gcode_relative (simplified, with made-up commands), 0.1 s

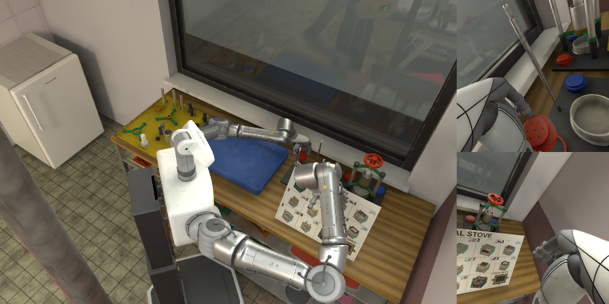R 533 -177 1255, 0 0 -100, 100 0 0, 104, tips 9 -10 133, 25 112 135, 6 113 135, -11 113 131. L 726 359 877, 0 -14 -99, -100 1 0, 33, tips 13 -16 134, 17 -81 135, 7 -49 68, -11 -46 60. Base. Camera -18 -859 2407, 17 65 -74, 96 -27 -1

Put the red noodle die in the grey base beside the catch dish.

T2 G91 G1 X-0.7 Y0.2 Z-10.6 A0.0 B0.0 C0.0 S17.3
T2 M100 (thumb) 0.0 1.0 1.0
